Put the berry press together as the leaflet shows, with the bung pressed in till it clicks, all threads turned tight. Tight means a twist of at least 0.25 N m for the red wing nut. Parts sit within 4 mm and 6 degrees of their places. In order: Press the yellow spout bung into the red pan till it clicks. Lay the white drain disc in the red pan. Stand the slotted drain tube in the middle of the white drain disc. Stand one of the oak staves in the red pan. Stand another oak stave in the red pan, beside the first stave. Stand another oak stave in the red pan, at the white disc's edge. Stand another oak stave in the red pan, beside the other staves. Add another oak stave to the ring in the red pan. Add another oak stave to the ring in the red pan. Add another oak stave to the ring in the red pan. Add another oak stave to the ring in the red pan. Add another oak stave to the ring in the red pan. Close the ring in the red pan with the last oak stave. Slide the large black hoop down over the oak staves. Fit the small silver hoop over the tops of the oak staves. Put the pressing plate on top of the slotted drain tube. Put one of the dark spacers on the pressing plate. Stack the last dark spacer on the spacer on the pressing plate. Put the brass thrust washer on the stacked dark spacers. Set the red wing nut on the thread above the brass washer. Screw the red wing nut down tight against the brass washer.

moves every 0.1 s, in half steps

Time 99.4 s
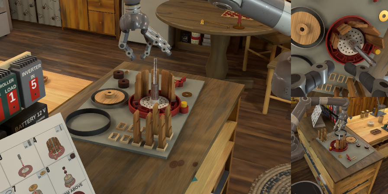C528 R492639604509600501600491502018t500478676i530624658m500519678r470624657e562565543

R500472426499414498500e540452460
R500492426500410500500
R500498426500410500500
R501498425500410500500
R503502426500412500500
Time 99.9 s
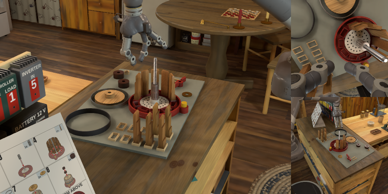C528 R492636584505600508562491578018t500478676i530624657m500519678r470625657e573552533

R501508428499412498500
R500512426497412500500
R501518428497410500500
R501522428500410500500e530474492
R501528428500412500500e526478493
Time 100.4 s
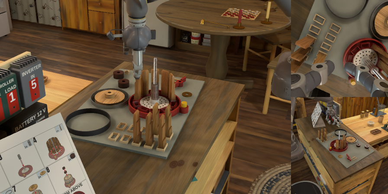C528 R492640564498600509480491598018t500478676i530625657m500519678r470625657e583543530

R501534425499412498500e521480500
R501536428499412498500e515482505
R501538431500412500500e511488506
R499538432498414501500e505490509
R500538436497422500500
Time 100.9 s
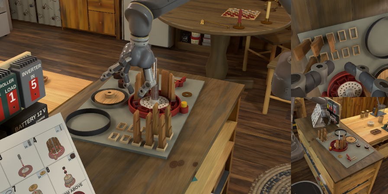C528 R492650544493600504414492550018t500478676i530625657m500519678r470625657e585540531

R501542455499442498500
R502550477500472500500
R500542494498492501500
R500520500
hold
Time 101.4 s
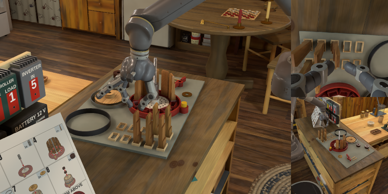C528 R492659539493600502405492532018t500478676i530625657m500519678r470625657e583542531

hold
hold
R500522500
R501542502502502499500
R501544502
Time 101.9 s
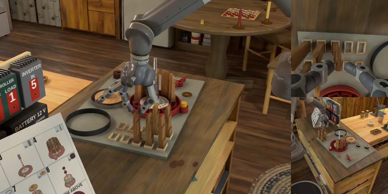C528 R492665539493600503406493533018t500478676i530625657m500519678r470625657e581544531

R499532498t500505500m500495500
R503518500t500506500m500494500
R501508502t500506500
Rt500506500m500494500
Rt500503500m500497500
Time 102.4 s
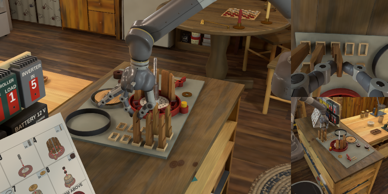C528 R492668539493600503406493533007t500484677i530625657m500514679r470625657e579546530

Rt500507497i500498502m500489495r500497502
Rt500514493i500493506m500478489r500493506
R500498500t500519490m500470484r500493506
R500474503i500492506m500472485r500492506
R502450511t500518491i500492506m500471485r500492506
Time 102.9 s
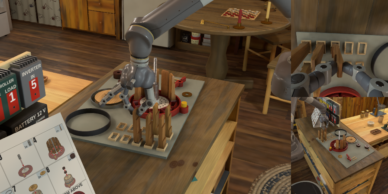C528 R492665539493600503406493533003t500486675i530618663m500513678r470617663e580545530

R505448549i500492506r500492506
R508458586t500518492i500492505r500492505e514468538
R513466607500500500500i500492505r500492505e512468545
R519468608i500492505r500492505e513468549
R528468606i500492505r500492505e518468548
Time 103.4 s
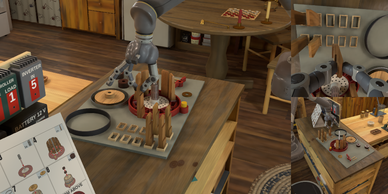C528 R496652564492600503406492532003t500486675i530605671m500513678r470604672e584536541

R534468603i500492505r500492504
R545468598
R557466594
R571466582r500496501
R580472571
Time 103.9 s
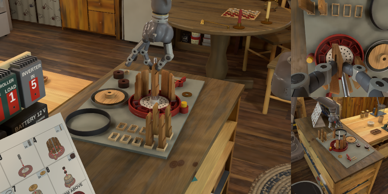C528 R511643589492600503406492532003t500486675i530598675m500513678r470595676e594526553

R587486565
R588506559500500500500
R561546540e513490512
R531580521
R508582506
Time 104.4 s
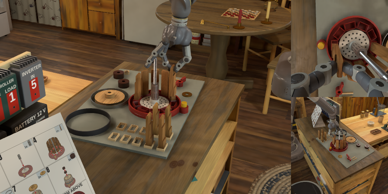C528 R528653600492600502406492532003t500486675i530598676m500513678r470594676e600521559

R501560502
R503528500
hold
R499502498
hold
hold
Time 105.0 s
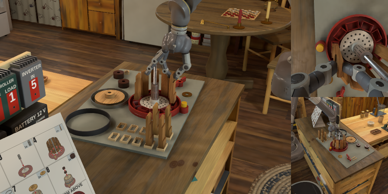C528 R528658601492600503406492532003t500486675i530598676m500513678r470594676e595524560

R500508500501500502500
R500516500503500503500
R500520500
R500520500
R500524500
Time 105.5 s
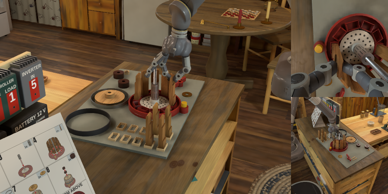C528 R527662601491600504406490532003t500486675i530598676m500513678r470594676e593525560

R500526500
R500516500
hold
hold
Rt500513494m500477489
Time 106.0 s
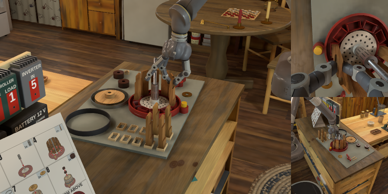C528 R527665600491599504406490532003t500486675i530598676m500513678r470594676e591526560

Rt500505498m500492497
Rt500499500m500501500
Rt500498500m500502500
R500504500t500497500m500503500
Rt500496500m500503500
Rt500494500i500513492m500505500r500513493
Rt500496500i500520487m500503500r500522488
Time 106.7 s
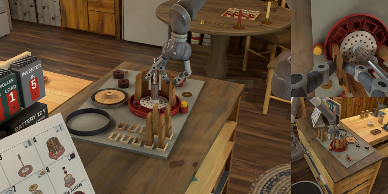C528 R527665600491599504406490532013t500481676i530600675m500518678r470596675e591526560

Ri500520487
Rt500499500i500515489r500513491
R500498500i500509493r500511492
R500476500r500509493
R500448500i500503497
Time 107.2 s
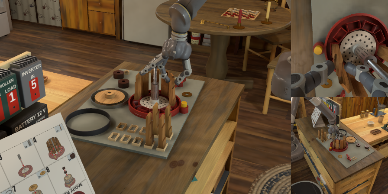C528 R527663600491599504406490532017t500479676i530623659m500519678r470622659e593525560

R500420500r500502498
R499406496
R489410472r500501499
R479424445
R469452418e523494472
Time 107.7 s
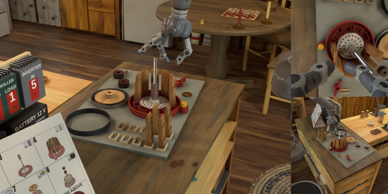C528 R526641596490599504406489532017t500479676i530624657m500519678r470624657e607518558

R463482402499500498500e501504462
R461508399497500497500
R461524399
R464544407499500498500
R467558412
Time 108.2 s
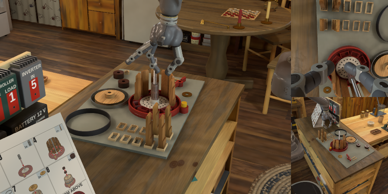C528 R515642568492600503406492533017t500479676i530624657m500519678r470624657e602522547

R469564421
R474566430
R485562458
R494552487498500501500
R500530500
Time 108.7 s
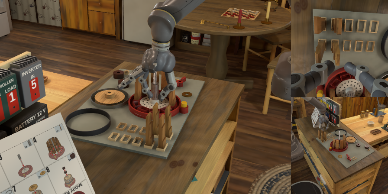C528 R509658553493600503406492532017t500479676i530624657m500519678r470624657e592531539

hold
hold
R500500500500500500500
hold
hold
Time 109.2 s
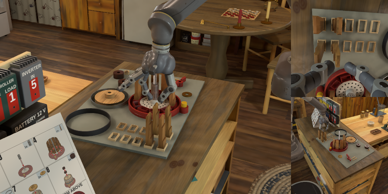C528 R509659553493600503406492533017t500479676i530624657m500519678r470624657e592531539

R500522503
R500542503500498500500
R498544501
R500534500t500504500m500495500e489512494
R502518499t500505500m500494500e496506493
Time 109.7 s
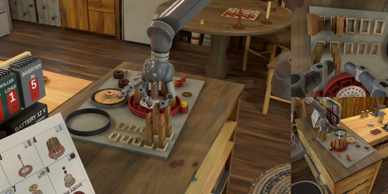C528 R509666553493600503405492532017t500479676i530624657m500519678r470624657e588534538

R500508500t500505500
Rt500505500m500494500
R501502502t500505500m500494500
Rt500503498m500493497r500500501
Rt500510495i500494505m500483491r500494505
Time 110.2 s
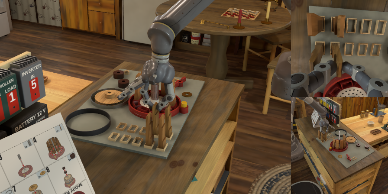C528 R509668553492600503406492532006t500484676i530624657m500513679r470625657e587535537

Rt500516492i500493506m500473485r500493506
Rt500518491i500492506m500473485r500490508
R500486500t500518492i500492506m500473486r500493505
R500456500i500492506r500496503
R496428511500514500500i500492505r500498501
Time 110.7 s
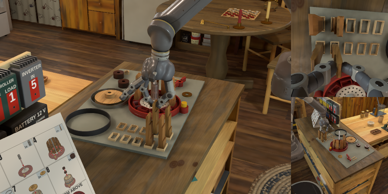C528 R509663553492600503406492532003t500485675i530614666m500512678r470608670e590533538

R492412525500538500500i500492505
R486416541499562498500i500492505r500501499
R480436554499582498500i500492505r500503498
R477452562502592499500i500492505e487518479
R475460563502596499500i500492504e478526477
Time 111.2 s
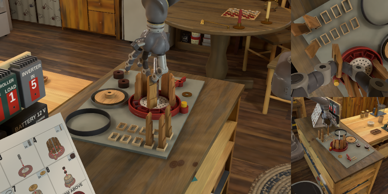C528 R505643565495600506442492581003t500485675i530602673m500512678r470604673e593531536

R477464562500596500500e470530484
R477470565500594500500
R477478565502594499500i500497501r500503498
R475486563502594499500
R477496562500594500500
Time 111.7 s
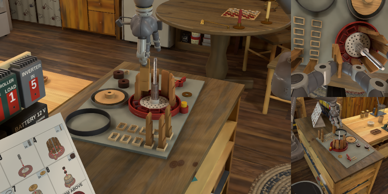C528 R499635583503600508530492595003t500485675i530595676m500512678r470605672e582542534

R477504565501594502500
R478518566503594500500
R478534564500594500500
R481558551500576500500
R489588533500546500500e460564508
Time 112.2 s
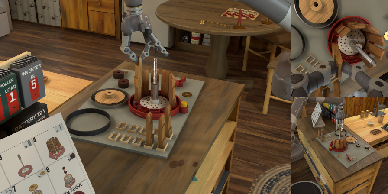C528 R493642599509600503592491539003t500485675i530594676m500512678r470605672e566558540

R495594515501522502500
R498578504
R501548502
R503520500
hold
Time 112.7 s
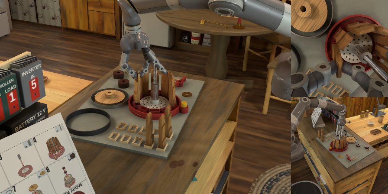C528 R492659601508600503595491529003t500485675i530594676m500512678r470605672e561568539

hold
hold
R498508501
R498516501
R498520501
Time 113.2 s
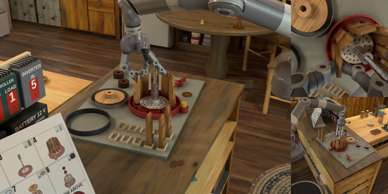C528 R492659601508600503595491530003t500485675i530594676m500512678r470605672e561569539

R501520502
R503522500
R502522499
R499516498
hold
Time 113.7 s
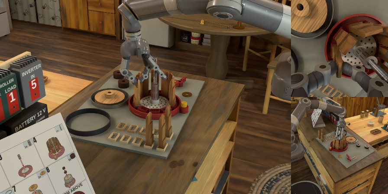C528 R492665601508600503595491530003t500485675i530594676m500512678r470605672e560571539

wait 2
Rt500509497m500486494r500501499
Rt500499500m500499500r500501500
Rt500499500m500501500
Rt500497500m500502500r500502499
Rt500497499m500503499
